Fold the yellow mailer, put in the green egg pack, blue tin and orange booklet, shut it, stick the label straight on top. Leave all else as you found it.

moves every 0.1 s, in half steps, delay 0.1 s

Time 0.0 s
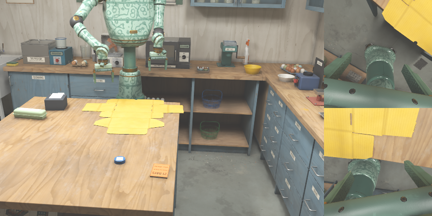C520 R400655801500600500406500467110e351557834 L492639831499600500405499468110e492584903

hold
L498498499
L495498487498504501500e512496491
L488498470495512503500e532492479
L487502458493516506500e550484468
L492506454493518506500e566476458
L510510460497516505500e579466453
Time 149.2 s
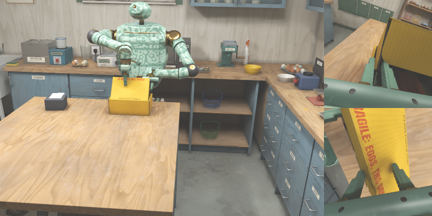C520 R444643756500600499494499400058e387576799 L479655762497526403400495502016e553634814

L501496518
L511490532
L528484542500498500500e524504521
L551484530e546486519
L573486504502500499500e572458516
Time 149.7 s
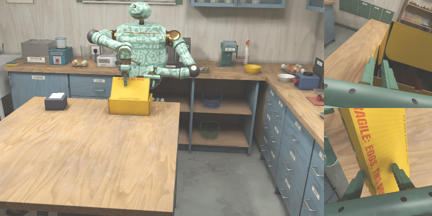C520 R444643756500600499494499400058e387576799 L483653770497526403400495501016e556635818

R496510501498500501500 L580490481508502498500e578440515
R497514505490500501500 L568494474517502495500e567436511
R496522509482502503500 L551496474528502495500e551438505
R497528513476502502500 L541498475534504495500e542438501
R498532515472500503500 L535498476536504495500e535440501
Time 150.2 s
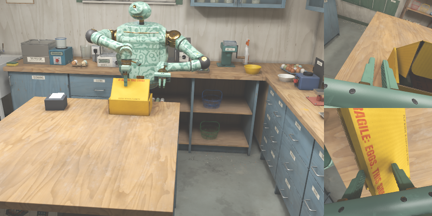C520 R444646757499599489493489401058e384575800 L501651765496540409400497503016e573621821

R498534515470500504500 L534498479536504495500e529442501
R497532513469500502500 L534498479536504495500
R499530511473500501500 L534498479538504494500
R498522507480500501500 L526496483530504496500
R498518507486500502500
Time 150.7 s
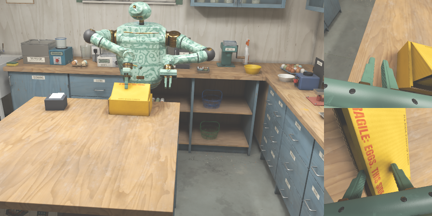C520 R444654760498592462494462408056e380575800 L510650759495568427400500506016e581606821

R499510511504502501524 L502498499
R499502521532502498500
R501494529548500496529
R504490532550500495500
R503498528542500495500
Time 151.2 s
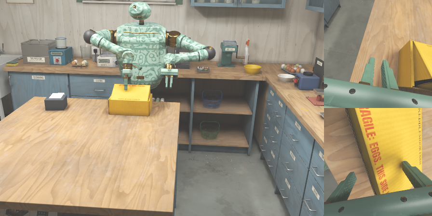C520 R444655765499598482493482402100e381576800 L511650759495570429400500507016e581604822

R504512522528500497500
R502524516515500500500
R501530512506500500500
R501532510
R500530508
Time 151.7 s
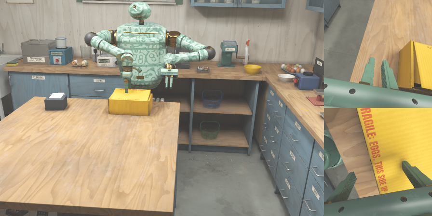C520 R445658769500600500493500400100e382580799 L511650759495570429400500507016e581604822

R499526504
R499526502
R498520501
hold
R498514501
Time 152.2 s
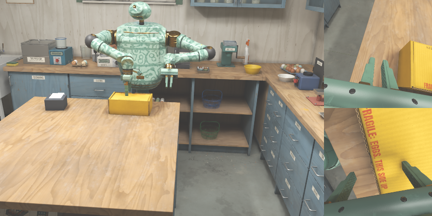C520 R445663770500600498493498400100e383584799 L511650759495570429400500507016e581604822

hold
hold
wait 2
L501500496
hold
hold
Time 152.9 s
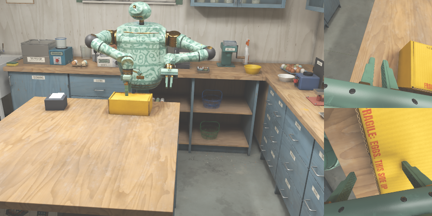C520 R445663770500600497493497400099e383583799 L511650759495570429400500507016e581604822

hold
R498494501 L462488483508524498484
R498472501 L425474468515550496500
R500442500e497460505 L412466465515560494500
R490430503500500500460e488450509 L419468474515560494500
R451454502486498502460e448458522 L429474481514562492500
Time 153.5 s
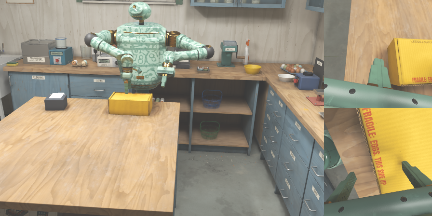C520 R445658770500600499493499400100e382579800 L499646753478576439406501535000e577600816

R407488501471496501460e406478537 L436480486513562493500
R386502499465496501468e387492550 L443488486512560491500
R385500497463496501500e393506557 L451496488512560489500
R388494490464498503500 L464500491509562487500
R390490481464498503500 L477500490507562488500
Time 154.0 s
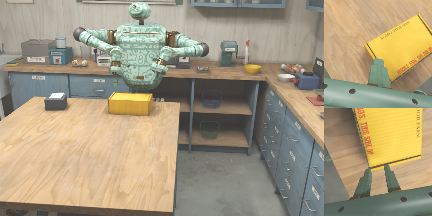C520 R422652769500597475496475403028e359574810 L483642748458585468439500580000e567595806

R390488475466496503500 L484500486505562486500
R388486474466496503500 L489502482504560484500
R387484478465498501500 L495502481502560485500
R387486486465498501500e434528604 L501500479500556485500
R386486493468498502500 L503500487499536490500
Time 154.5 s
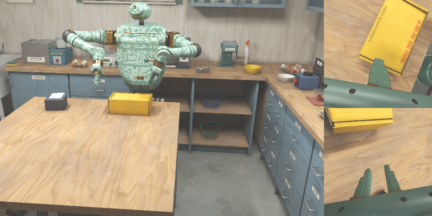C520 R392649763500583445499445417028e335581833 L479642744459591497492500600000e552595797

R388486500467498500500
R392488514467498500500
R395488525467498500500
R401486540467498500500
R405488554467498500500
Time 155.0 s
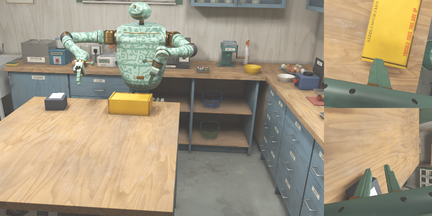C520 R362645764502563423501423437028e323589865 L479642742463593503508500600000e547594795

R409494563465496501500
R412500568465496499500
R417510571465496499500
R423522570465496499500
R429532570465496499500e585640596
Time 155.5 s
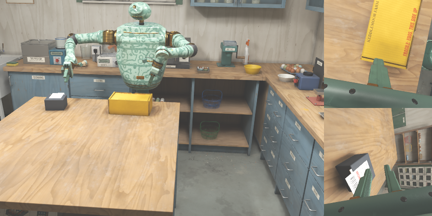C520 R337645781504536407501407464028e327599900 L479642742463593503508500600000e547594795

R435534567467496498500e587626562
R461522541477498500500e555574527
R487508514
hold
hold
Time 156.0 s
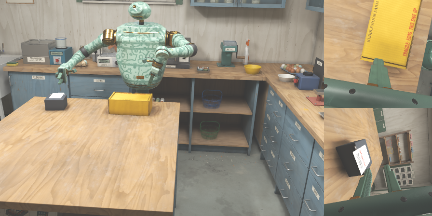C520 R324652793507514401501401486028e343623914 L479642742463593503508500600000e547594795

hold
hold
L501498502
hold
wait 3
Re491488498
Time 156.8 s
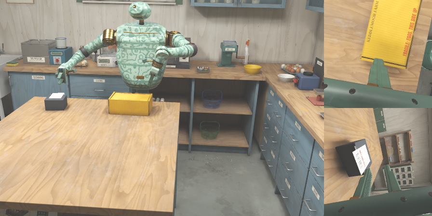C520 R324651793507514401501401486028e342623914 L479642742463593503508500600000e547594795

Re485478498
Re484476496
Re484476496
Re486478495
Re486478495
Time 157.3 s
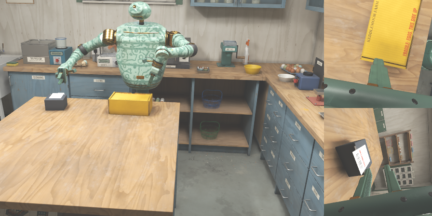C520 R324651793507514401501401486028e339618913 L479642742463593503508500600000e547594795

Re486476493
Re485476491
Re485476491
Re485476489
R500498500e484474488
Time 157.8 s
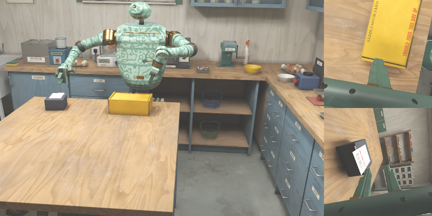C520 R324652793507514401501401486028e335612911 L479642742463593503508500600000e547594795

Re484470488
Re481464482
Re480462478
Re482464480
R498498501e484466479
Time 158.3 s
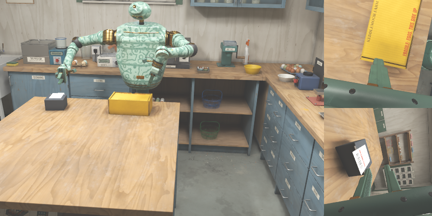C520 R324651793507514401501401486028e330603907 L479642742463593503508500600000e547594795

Re483462474
Re482460470
Re484466469
Re488470470 Le500498500
Re490472471
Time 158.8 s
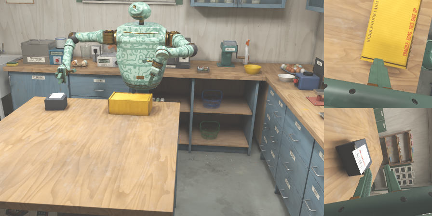C520 R324652793507514401501401486028e326593900 L479642742463593503508500600000e547594795

Re490474471 Le500496500
Re493476473
R500500500e495482474
Re495480474
Re496484478
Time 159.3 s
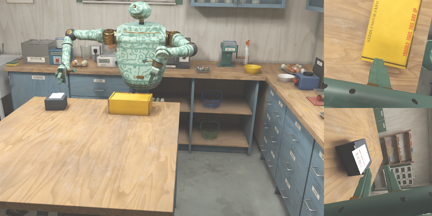C520 R324651793507514401501401486028e324586892 L479642742463593503508500600000e547593795

R500504500e496490476
R502530493
R503556487
R502570485
R500562485
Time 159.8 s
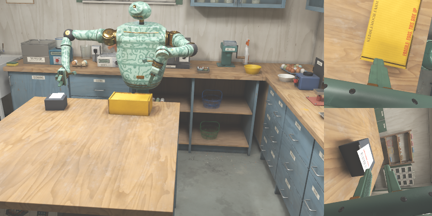C520 R324658792507514401501401486028e323588883 L479642742463593503508500600000e547593795

R502536491
hold
hold
R501498502
R501500496
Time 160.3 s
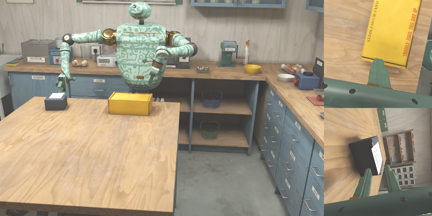C520 R324666790507514401501401486028e322594877 L479642742463593503508500600000e547593795

R504508476
R508512459
R507512457
R505508464
R503504470
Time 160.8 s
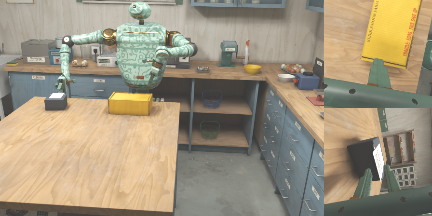C520 R326669783507514401501401486028e323597872 L479642742463593503508500600000e547593795

R502504477
R502502485
hold
hold
R501498502500500500472
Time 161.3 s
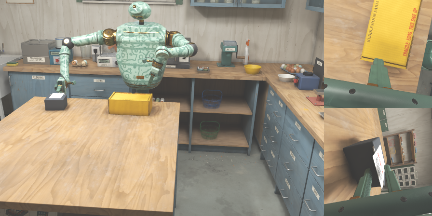C520 R326670777507514401501401486028e323599869 L479642742463593503508500600000e547593795

hold
hold
hold
hold
hold
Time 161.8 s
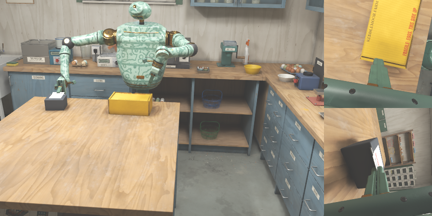C520 R326668777507512401501401488000e323599869 L479642742463593503508500600000e547593795

hold
R501502502
R501496502
R501488502
R499480504
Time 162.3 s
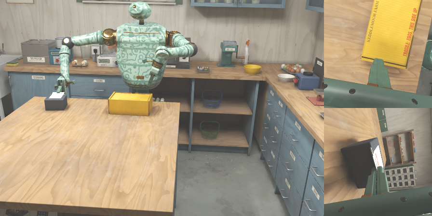C520 R326668777507513401501401487000e323599869 L479642742463593503508500600000e547593795

R501472510
R500468515
R500464516
R499462519
R499458519
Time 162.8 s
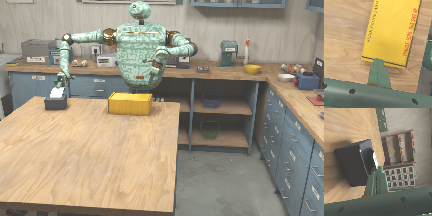C520 R326660780507514401501401486000e322593875 L479642742463593503508500600000e547593795

R506452517
R537450499500500500500
R573448479502502499500
R590452466504504501500
R589456462
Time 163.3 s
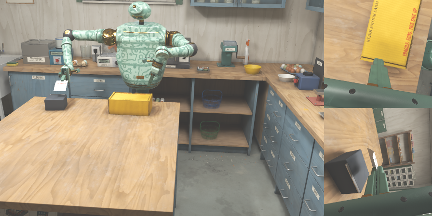C520 R336647780505515401501401485000e323587884 L479642742463593503508500600000e547593795

R587468452502502499500
R582478443504504499500
R580488434
R579496432504504501500
R572498444
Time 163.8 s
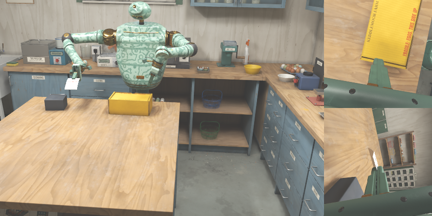C520 R359640765503518402500402482000e322592873 L479642742463593503508500600000e547593795

R564498460502502499500e512520429
R562500469502502499500e516494417
R576498468502502499500e528466387
R595498467502502499500e545448364
R602496471502504501500e566448359
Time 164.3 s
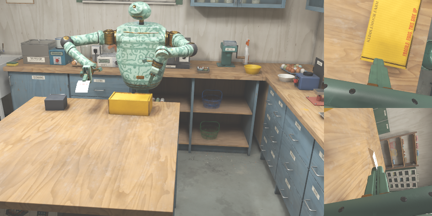C520 R379640754501520402499402480000e327594849 L479642742463593503508500600000e547593795

R604498477504504501500e585452366
R604498485504504501500e597458380
R604498494e603464397
R607498505502504499500e613468409
R608498517504504499500e624470420
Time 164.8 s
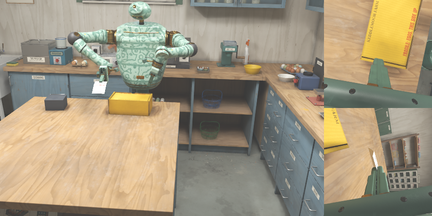C520 R404640749498522402500402478000e350582816 L479642742463593503508500600000e547593795

R610498525e625470434
R608498527504502499500e631478449
R606500532504504499500e629484462
R603502539504504501500e628492475
R600506544504504501500e625498486
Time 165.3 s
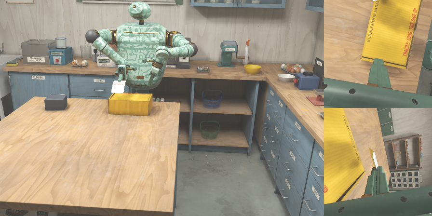C520 R436640757495525403498403475000e384576800 L479642742463593503508500600000e547593795

R594508544504504501500e617502496
R563506529e577502501
hold
hold
hold
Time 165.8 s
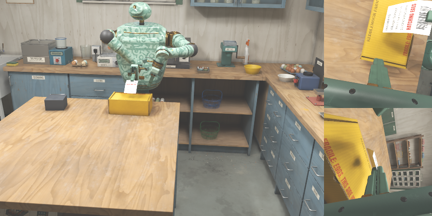C520 R452641764492527404498404473000e408575798 L479642742463593503508500600000e547594795

hold
hold
R497522490 L467510500
R494546479 L434520501
R494552483 L419524500
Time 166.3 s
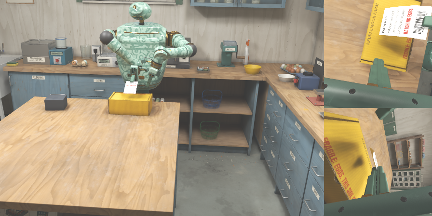C520 R452644763492527404498404473000e407577798 L475644742462593503508500600000e545594795

R498546494 L421524500
R503538505 L426528503
R502534508 L433534503
R500532508 L439544504
R498530507 L450554505500500500500
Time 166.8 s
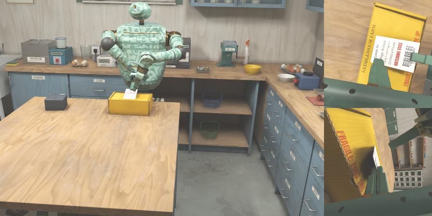C520 R451656762492527404498404473000e409587797 L455652742463593503508500600000e528598791

R499518504 L470548504
R501506504 L490538501
L500524500
L502516501
L501510502
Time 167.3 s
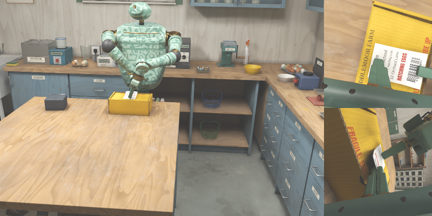C520 R451659763492527404498404473000e410591798 L449662742463593503508500600000e520604792

hold
hold
R501496502502500499512
R501494502
R501492512
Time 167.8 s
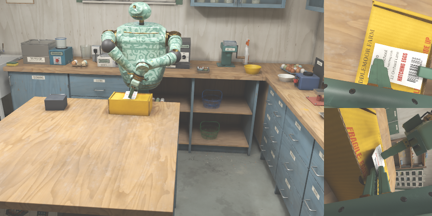C520 R451659763492528404498404472012e410590797 L449662742463593503508500600000e520605792

R501492527
R498486546
R487478559502500499500 L501506502
R459470548506502498500 L501496502
R432464526508502500540 L502484506
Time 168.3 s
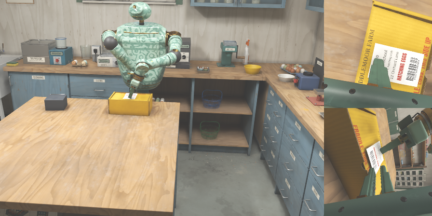C520 R450656772493529404498404471012e414586798 L449662742462593503508500600000e520605792

R418464509508502500540 L503480526
R416468501508500498528 L504488547e544490501
R416474493508500498500 L503504536
R413478485508500500500 L502514514
R412482480508500500500 L499520502
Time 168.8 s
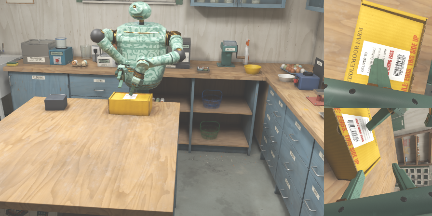C520 R427647774493537407497407463060e392574799 L450661749463593503508500600000e527603792

R412482480508502498500 L500516500
R413480483508502498500e373480560
R419482484506500500500e374492570 L502506501
R449490488 L501496502
R482496496502500499500 L502484506
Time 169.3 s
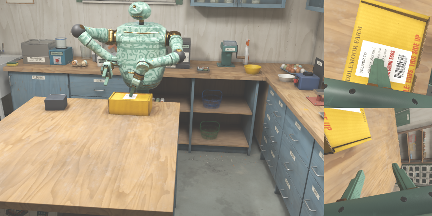C520 R405643769492544410497410457060e358569812 L450663749463593503508500600000e527605793

L505482526
L508488546
L503504536
L500514515
L499520502
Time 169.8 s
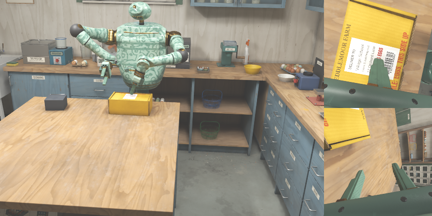C520 R404642769493544411496410456060e355569814 L451661756463593503508500600000e532604793

L500516500
hold
hold
L502496501
L502484506
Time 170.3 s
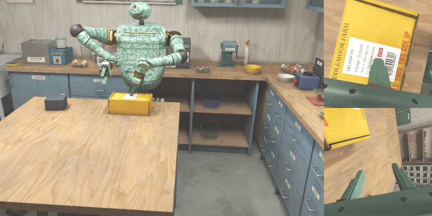C520 R404642769493544411496410456060e355569814 L450663756463593503508500600000e531605793

L503482526
L503488545
L503504536
L502514514
L501520502
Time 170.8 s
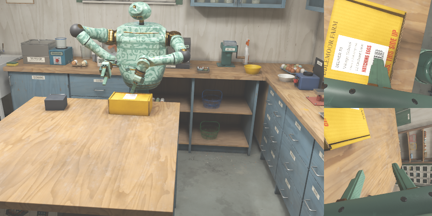C520 R404642769493544411496410456060e355569814 L451661763463593503508500600000e536604794

L500516500
hold
L502502501500500500540
L509474502500500500540
L521442503500500500540
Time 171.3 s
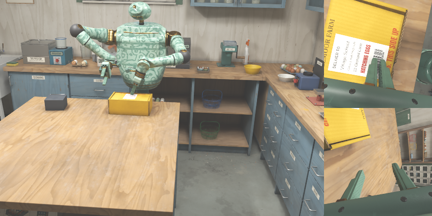C520 R404642769493544411496410456060e355569814 L451663763463593503508500600021e536605794

L546430509500500500523e549452504
L568442515
L579450517
L580452514
L580450514
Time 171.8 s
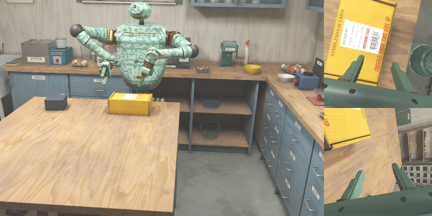C520 R404642769493544411496410456060e355569814 L467647766462593502507500600059e550596796

L576454515
L548470510
hold
hold
L500500500
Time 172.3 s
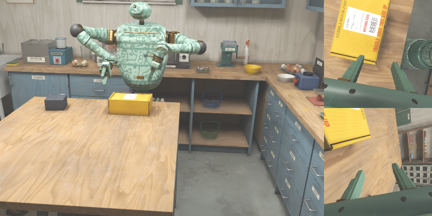C520 R404642769493544411496410456060e355569814 L479639768462593503508500600059e562591802

hold
hold
hold
hold
hold
